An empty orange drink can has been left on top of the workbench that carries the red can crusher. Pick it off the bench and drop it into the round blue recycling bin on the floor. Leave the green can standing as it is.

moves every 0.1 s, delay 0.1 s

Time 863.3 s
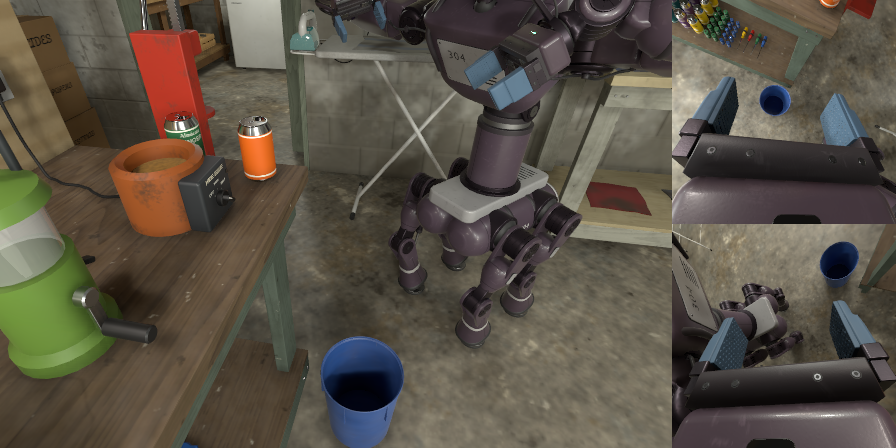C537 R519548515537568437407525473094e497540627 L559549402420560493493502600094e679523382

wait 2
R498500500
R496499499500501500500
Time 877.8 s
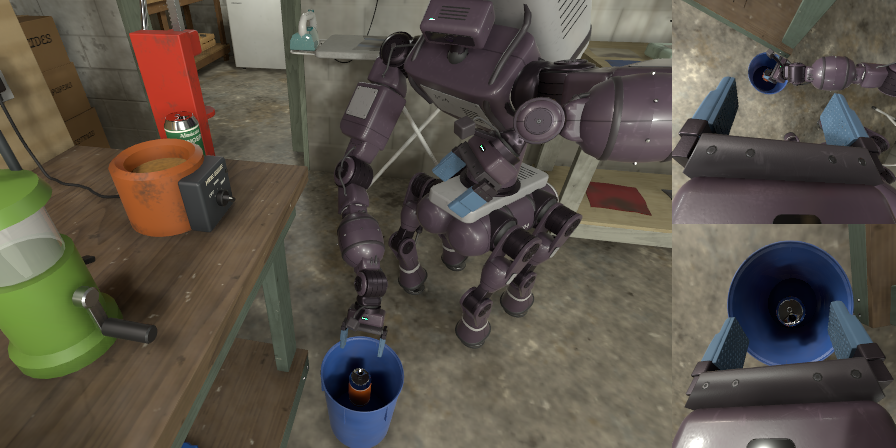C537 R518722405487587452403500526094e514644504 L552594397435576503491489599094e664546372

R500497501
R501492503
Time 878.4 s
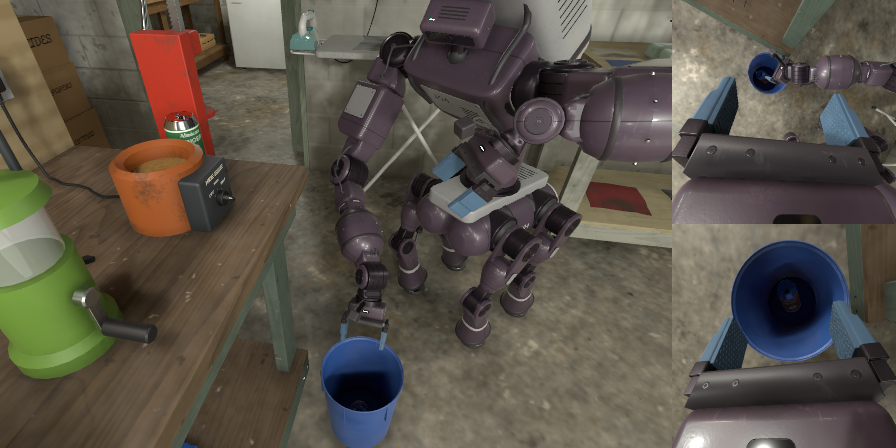C537 R519716407487587452404500526094e510645509 L552594397435576503491488599094e664546372

R505458517
R505459517
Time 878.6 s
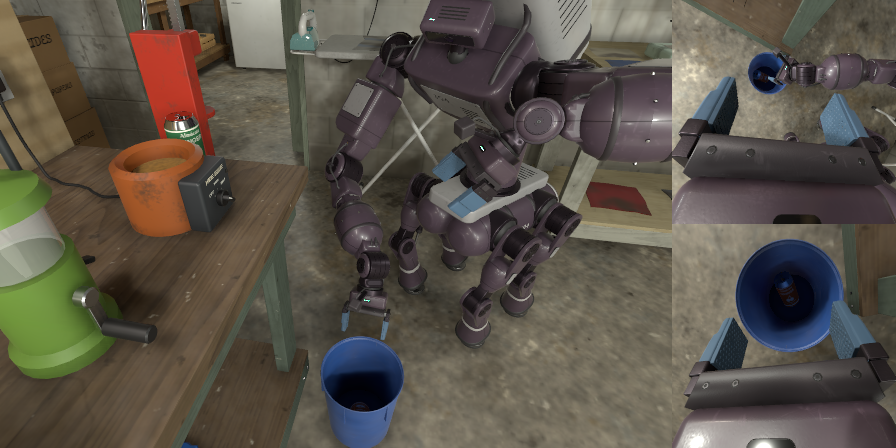C537 R520708410487587452404500526094e505645514 L552594397435576503491488599094e664546372

R505464514
R503471511
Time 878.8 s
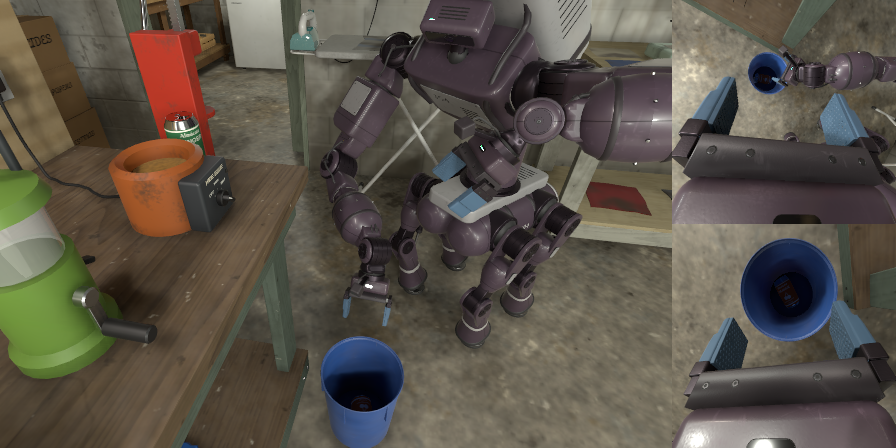C537 R521699414487587452404500526094e502645518 L552594397435576503491488599094e664546372

R502480508
R501488505e493496503
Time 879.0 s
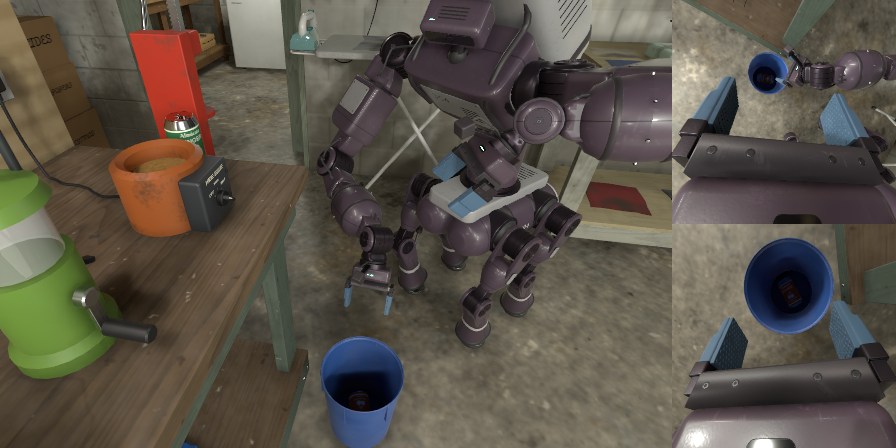C537 R521693417487587452404500526094e499644521 L552594397435576503491488599094e664546372

R501495502
hold
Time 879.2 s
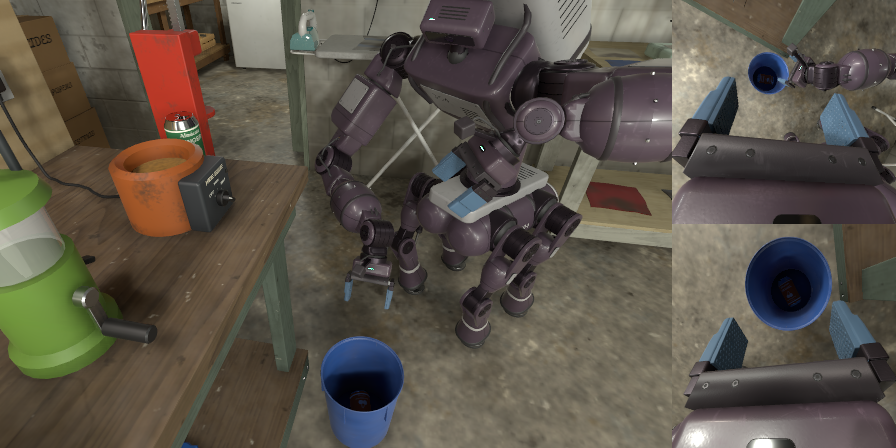C537 R522690418487587452404500526094e498643522 L552594397435576503491489599094e664546372

R501500500
hold
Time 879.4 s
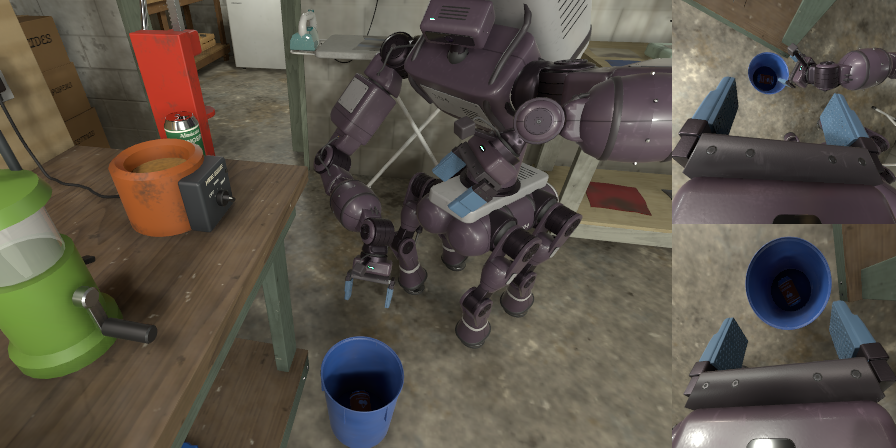C537 R522689418487587452404500526094e498643521 L552594397435576503491489599094e664546372

hold
hold
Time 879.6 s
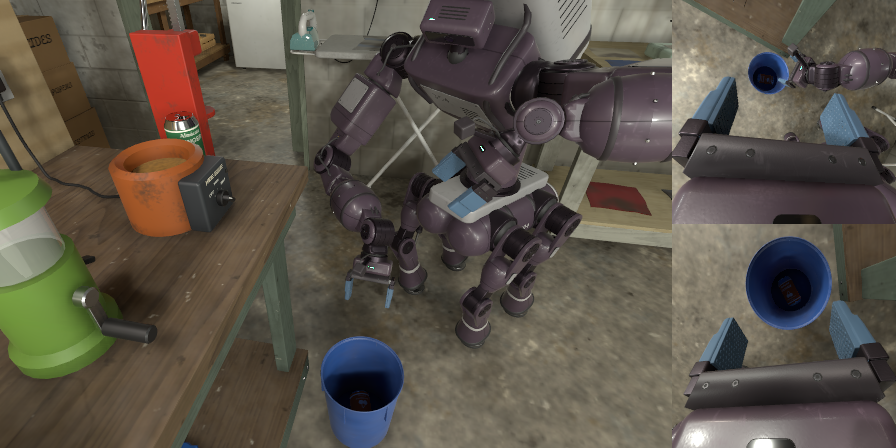C537 R522689418487587452404500526094e498643521 L552594397435576503491489599094e664546372

hold
hold
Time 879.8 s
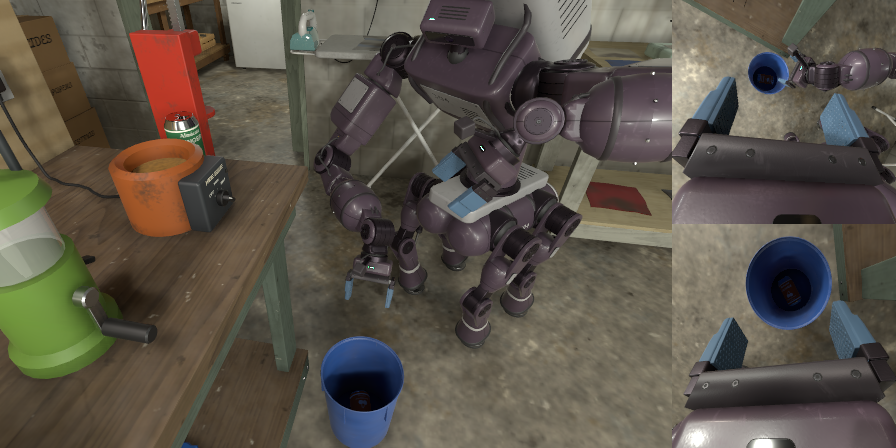C537 R522689418487587452404500526094e498643521 L552594397435576503491489599094e664546372

hold
hold
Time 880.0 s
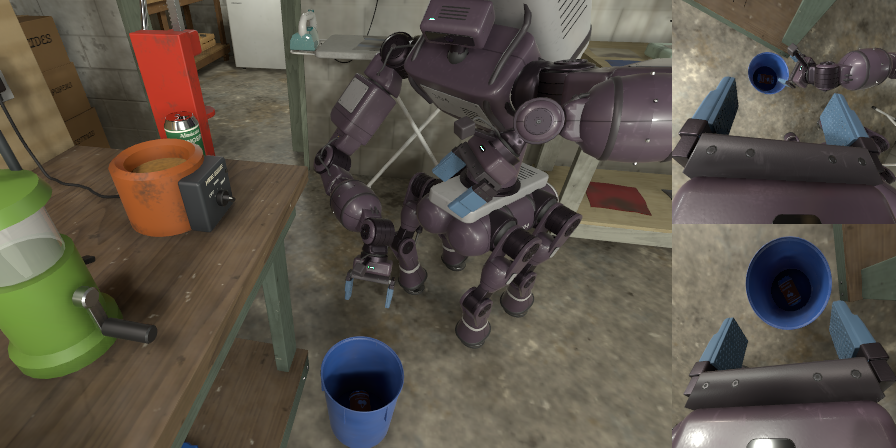C537 R522689418487587452404500526094e498643521 L552594397435576503491489599094e664546372

hold
hold
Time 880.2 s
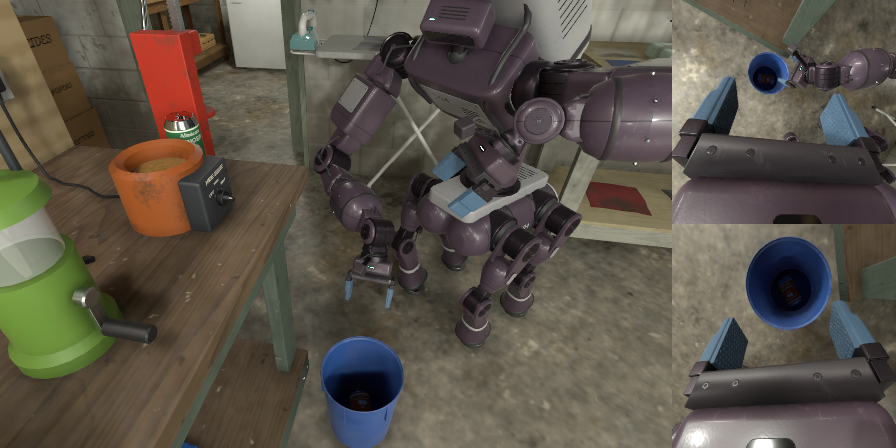C537 R522689418487587452404500526094e498643521 L552594397435576503491489599094e664546372

hold
hold
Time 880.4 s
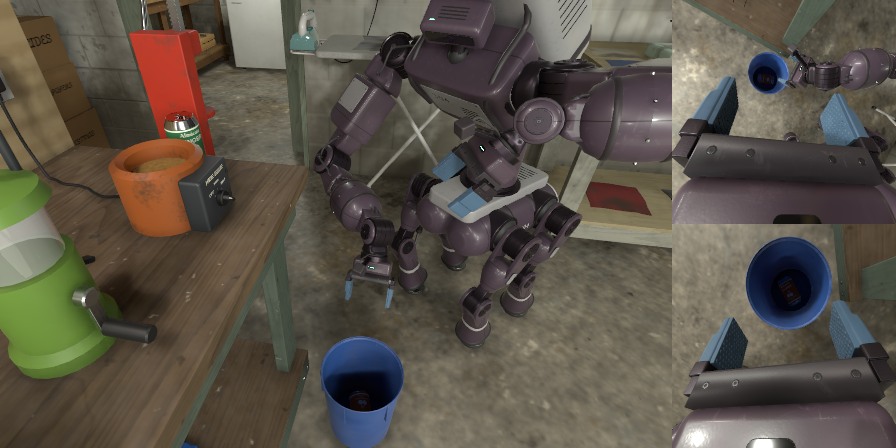C537 R522689418487587452404500526094e498643521 L552594397435576503491489599094e664546372

hold
hold
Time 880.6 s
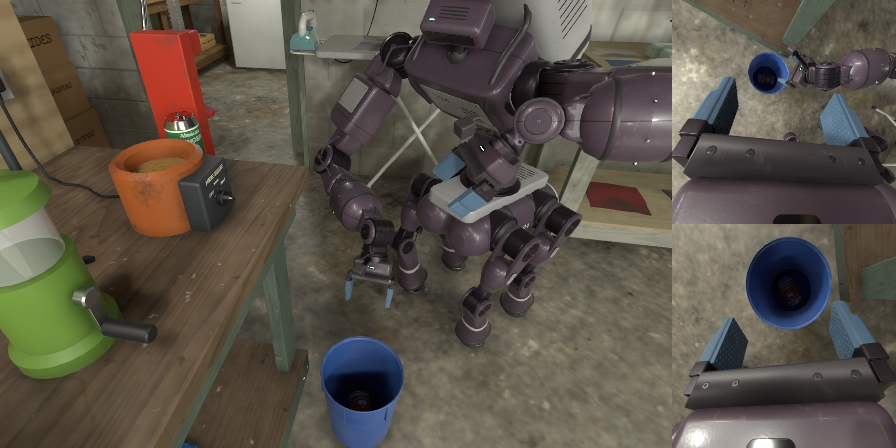C537 R522689418487587452404500526094e498643521 L552594397435576503491489599094e664546372

hold
hold
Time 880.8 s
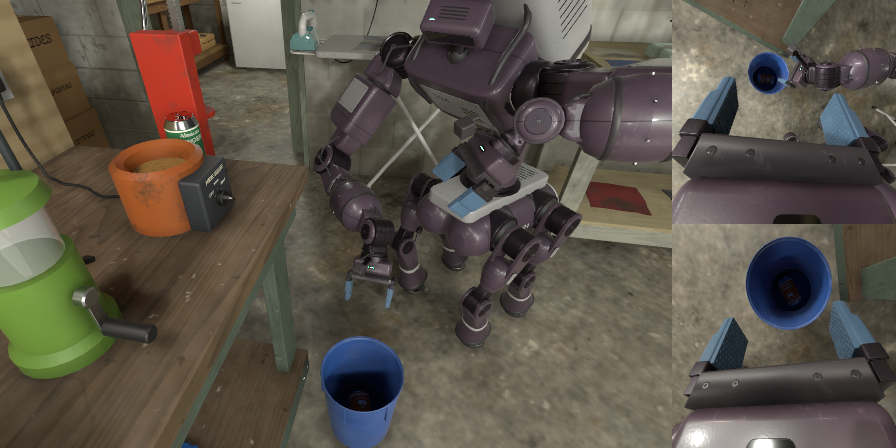C537 R522689418487587452404500526094e498643521 L552594397435576503491489599094e664546372

hold
hold
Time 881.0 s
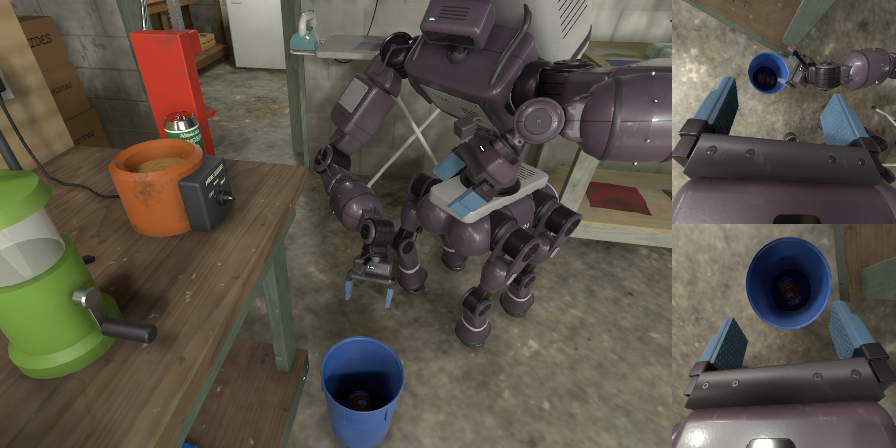C537 R522689418487587452404500526094e498643521 L552594397435576503491489599094e664546372

done
